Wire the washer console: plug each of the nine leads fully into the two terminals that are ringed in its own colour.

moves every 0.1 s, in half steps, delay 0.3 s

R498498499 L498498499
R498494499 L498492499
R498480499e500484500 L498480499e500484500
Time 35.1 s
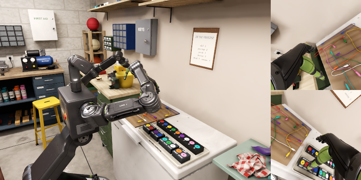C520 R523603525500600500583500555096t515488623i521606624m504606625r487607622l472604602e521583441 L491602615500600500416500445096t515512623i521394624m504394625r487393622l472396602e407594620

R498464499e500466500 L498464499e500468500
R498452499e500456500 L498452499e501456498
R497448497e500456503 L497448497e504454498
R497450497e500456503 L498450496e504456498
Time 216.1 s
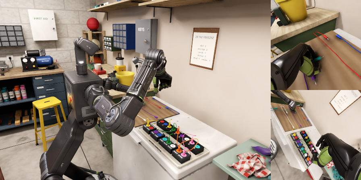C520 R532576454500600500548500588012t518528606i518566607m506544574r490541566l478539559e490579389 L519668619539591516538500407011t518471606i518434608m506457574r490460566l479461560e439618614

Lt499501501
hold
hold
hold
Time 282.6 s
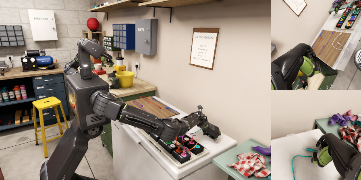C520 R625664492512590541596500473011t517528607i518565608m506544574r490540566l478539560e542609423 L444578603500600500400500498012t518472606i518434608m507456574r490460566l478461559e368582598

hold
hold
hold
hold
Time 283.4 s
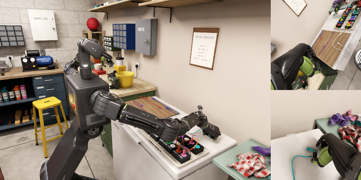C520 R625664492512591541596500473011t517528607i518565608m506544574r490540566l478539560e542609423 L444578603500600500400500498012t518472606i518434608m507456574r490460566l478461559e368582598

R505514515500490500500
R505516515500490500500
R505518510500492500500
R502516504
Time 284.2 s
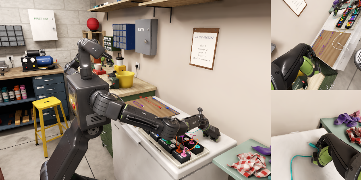C520 R626669496508591542598500481011t517528607i518565608m506544574r490540566l478539560e542611429 L444578603500600500400500498012t518472606i518434608m507456574r490460566l478461559e368582598

hold
hold
R498498499t500505500i500495500
R498494499
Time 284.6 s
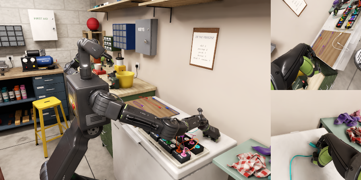C520 R626670496508591542598500481011t517528606i518565608m506544574r490540566l478539560e542612430 L444577603500600500400500498012t518472606i518434608m507456574r490460566l478461559e368582598

Ri500495500
Ri501494500
Rt500501500i501495500
Rt500502500i501494499
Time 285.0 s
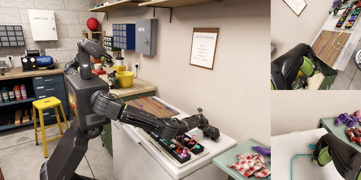C520 R626669496508591542598500481006t517532606i518562608m506544574r490540566l478539560e542612429 L444578603500600500400500498012t518472606i518434608m507456574r490460566l478461559e368582598

Rt500503500i501494499
Rt500503500i500495500
Rt500503500i500495500
Rt500503500i500495499
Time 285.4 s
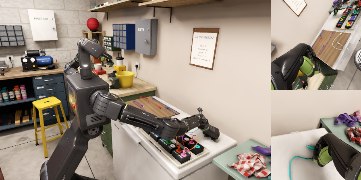C520 R626669496508591542598500481000t517534606i519555608m506544574r490540566l478539560e542612429 L444577603500600500400500498012t518472606i518434608m507456574r490460566l478461559e368582598

Rt500500499i500498499
Rt500502498i501497497r500500499
Rt500500498i500501498
Rt500496500i499509500r500499500
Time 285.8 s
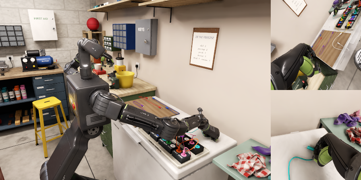C520 R626669496508591542598500481000t518536607i519552609m506544574r490540566l478539560e542612429 L444577603500600500400500498012t518472606i518434608m507456574r490460566l478461559e368582598

Rt500493500i498513500r500500501
Rt500493501i498512500
hold
hold
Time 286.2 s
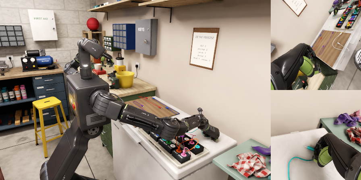C520 R626669496508591542598500481001t517534606i519556608m506544574r490540566l478539560e542612429 L444578603500600500400500498012t518472606i518434608m507456574r490460566l478461559e368582598

hold
R500494497
R504480495500498500500
R511466494500496500500
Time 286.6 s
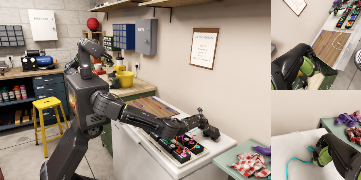C520 R626669496508591542598500481011t517529606i517566607m506544574r490540567l478539560e542612429 L444578603500600500400500498012t518472606i518434608m507456574r490460566l478461559e368582598

R515470492500494500500
R516480490501494498500
hold
hold
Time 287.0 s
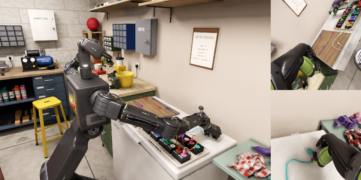C520 R628665496507591542599500483011t518529607i517566607m506544574r490540567l478539560e543610429 L444577603500600500400500498012t518472606i518434608m507456574r490460566l478461559e368582598

hold
hold
R495498503500508500500
R488500511500516500500
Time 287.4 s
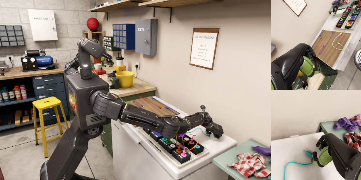C520 R630663495506590542599500485011t518529607i517566607m506544574r490540567l478539560e543609429 L444578603500600500400500498012t518472606i518434608m507456574r490460566l478461559e368582598

R483502517500520500500
R483504517500522500500
R487508512500518500500
R493512505500510500500
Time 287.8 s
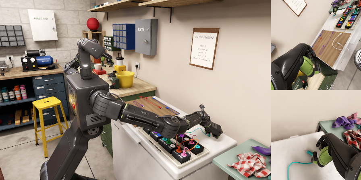C520 R628664497510590541597500477011t518529607i517566607m506544574r490540567l478539560e543609430 L444577603500600500400500498012t518472606i518434608m507456574r490460566l478461559e368582598

R497510500
R498506499
hold
R500500497
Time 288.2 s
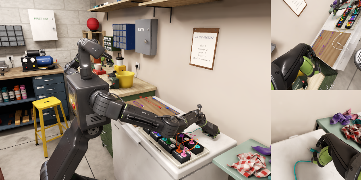C520 R626666499514591540594500467011t518529607i517566607m506544574r490540567l478539560e543611432 L444578603500600500400500498012t518472606i518434608m507456574r490460566l478461559e368582598

hold
hold
R498498499
R498500499
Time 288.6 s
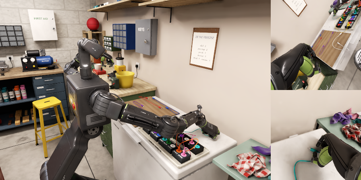C520 R626667499514590540594500467011t518529607i517566607m506544574r490540567l478539560e543612433 L444578603500600500400500498012t518472606i518434608m507456574r490460566l478461559e368582598

R498504499
R498506496
R498506496
R500506497
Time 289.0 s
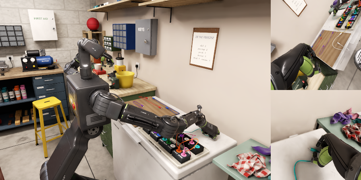C520 R626667499514590540594500467011t518529607i517566607m506544574r490540567l478539560e542612433 L444578603500600500400500498012t518472606i518434608m507456574r490460566l478461559e368582598

R498508499
R498508499
R500508497
R500506497
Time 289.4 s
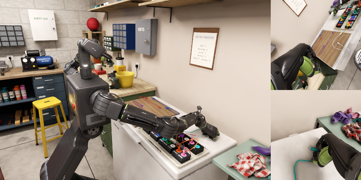C520 R626669499514590540594500467011t518529607i517566607m506544574r490540567l478539560e542613433 L444578603500600500400500498012t518472606i518434608m507456574r490460566l478461559e368582598

R498498499
hold
hold
hold
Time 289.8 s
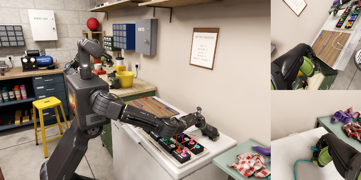C520 R626670499514590540594500467011t518529606i517566607m506544574r490540567l478539560e542613434 L444577603500600500400500498012t518472606i518434608m507456574r490460566l478461559e368582598

hold
hold
Rt499499500
hold
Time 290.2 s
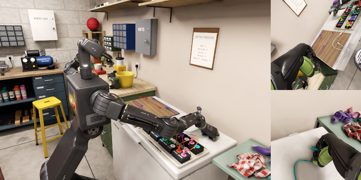C520 R626670499514590540594500467011t518529606i517566607m506544574r490540567l478539560e542613434 L444578603500600500400500498012t518472606i518434608m507456574r490460566l478461559e368582598

hold
R500498497t500501500i500499500
R501496496t500505500i500496500
R501494496
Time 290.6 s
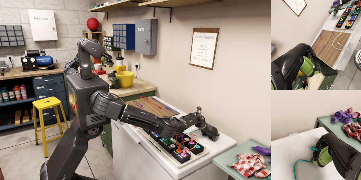C520 R626670499514590540594500467012t517528606i517566607m506544574r490540567l478539560e542613434 L444578603500600500400500498012t518472606i518434608m507456574r490460566l478461559e368582598

R500494497500500500500i500495500
Ri500495500
Rt500501500
Rt500502500i500495500
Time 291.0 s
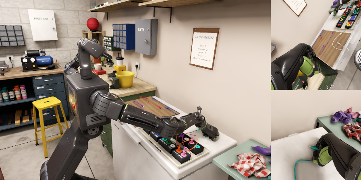C520 R626669499514591540594500467006t517532606i518563608m506544574r490540567l478539560e542613434 L444578603500600500400500498012t518472606i518434608m507456574r490460566l478461559e368582598

Rt500503500i500495500
Rt500503500i500495500
Rt500500499i500498499r500500499
Rt501504498i501495497m500500498r500500498l501500498
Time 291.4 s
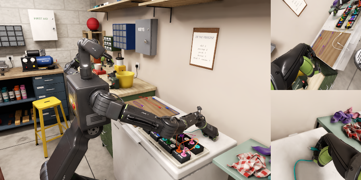C520 R626669499514591540594500467002t517534606i518558608m506544574r490540567l478539560e542613434 L444578603500600500400500498012t518472606i518434608m507456574r490460566l478461559e368582598

R500496497t501508496i502492495m500500497r500500497l501500497
R498476496499500502500i502492495m500500497r500500497
R495450490496498502500i501493496m500500497r500500497l501500497
R486434477485492503500t500505498i500495497m500500497r500500497
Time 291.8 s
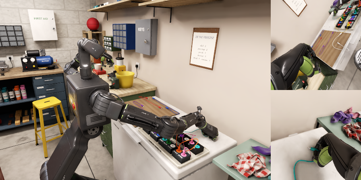C520 R626669499514591540594500467001t517534606i518556608m506544573r490540565l479539559e542613434 L444578603500600500400500498012t518472606i518434608m507456574r490460566l478461559e368582598

R478428465475486505500t500504498i500495498m500500497r500500497l500500498
R472432460471482506500m500500497r500500497l500500498
R470438458471482506500t500505497i501494497m500500497l500500498
R471442457471482506500m500500497r500501497l500501498e503458469
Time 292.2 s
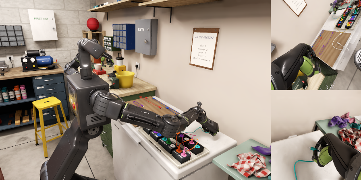C520 R624659495511594533596499471000t517535607i518556608m506544569r490540561l479539555e543609430 L444578603500600500400500498012t518472606i518434608m507456574r490460566l478461559e368582598

R471442457468482507500t501507497i502493496m500500497l500501498
R471442457469482505500t501508496m500501498
R470444458469482502500i502492495m500501498r499501499l500501499
R468450457469482502500l500501499
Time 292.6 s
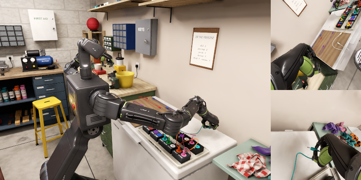C520 R618646486504599512599498484000t517534606i518556609m506544565r491540558l479540553e544600422 L444578603500600500400500498012t518472606i518434608m507456574r490460566l478461559e368582598

R467454456469482502500r499501499
R464466450469484499500i500492495r500501499l500501499
R461480445470484498500
R459490441470482498500r500501499
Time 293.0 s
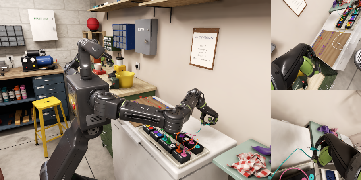C520 R611635476502599489600498499001t518535606i520556609m506545563r490541557l478541551e544593417 L444577603500600500400500498012t518472606i518434608m507456574r490460566l478461559e368582598

R456498441469482497500
R459510446470482495500e483490459
R464524453470484495500
R472546462473484495500
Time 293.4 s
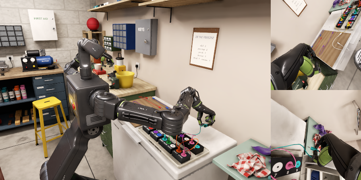C520 R603630463507594467599497513001t518535606i518556608m506545563r490542556l478542551e541590408 L444577603500600500400500498012t518472606i518434608m507456574r490460566l478461559e368582598

R477564472478486494500t500506497i501494496
R484560478487492497500t500504498i501496498
R491548487m500500501r500500501l501499501
R494530492
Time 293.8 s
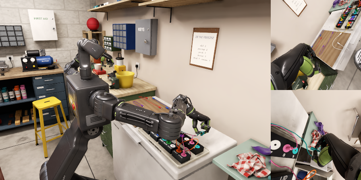C520 R596638453517584449597496526001t518535606i518556608m506545563r490543556l478542551e538590400 L444577603500600500400500498012t518472606i518434608m507456574r490460566l478461559e369583598

R497516495m500500502r500500502l501499502
R498506496
hold
hold
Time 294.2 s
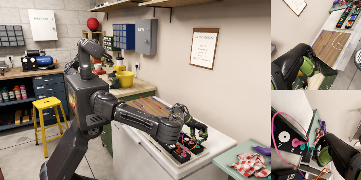C520 R594647450519582446596496528001t518534606i519556609m506545564r490542557l479541551e536594398 L444577603500600500400500498012t518472606i518434608m507456574r490460566l478461559e369583598

R493506505
R487514509
R489514506
R496510502
R503508497
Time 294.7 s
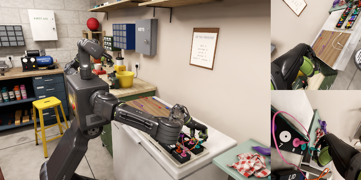C520 R594649451519582446596496528001t518534606i519556609m506545565r490542558l479541553e536595398 L444577603500600500400500498012t518472606i518434608m507456574r490460566l478461559e368583598

R505508494
R507508492
R505508494
R501504498
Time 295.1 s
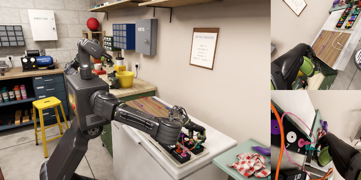C520 R593651452519582446596496528001t518534606i519556609m506545565r490542558l479541553e537596399 L444578603500600500400500498012t518472606i518434608m507456574r490460566l478461559e369583598

R496498505
R494496510t501505498i501495497
R494496516i501494497m500500499r500500499l500500499
R493498518t501506497i501493496l500501499
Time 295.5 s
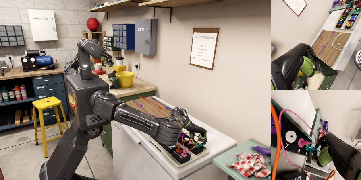C520 R594653451519582446596496528001t517534606i519556609m506545565r490542558l479541553e536596399 L444577603500600500400500498012t518472606i518434608m507456574r490460566l478461559e369583598

R491500516t501507497m500500498r500501498
R494502513t501508496i501492495
R496502507t502509496i502491495l500500499
R497502503
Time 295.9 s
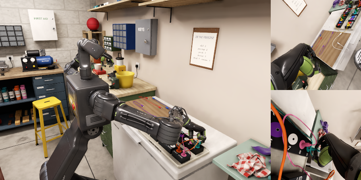C520 R593652453519582446596496528001t517534606i519556609m506545564r490542557l478541552e537597401 L444577603500600500400500498012t518472606i518434608m507456574r490460566l478461559e369583598

hold
hold
hold
hold
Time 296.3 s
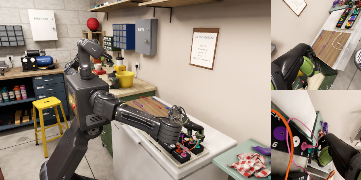C520 R592652455519582446596496528001t517534606i519556609m506545563r490543556l478542551e538597402 L444577603500600500400500498012t518472606i518434608m507456574r490460566l478461559e368583598

R498502499
R497502500t502512494i502488492
R497506500t502513493i502487492
R497508500
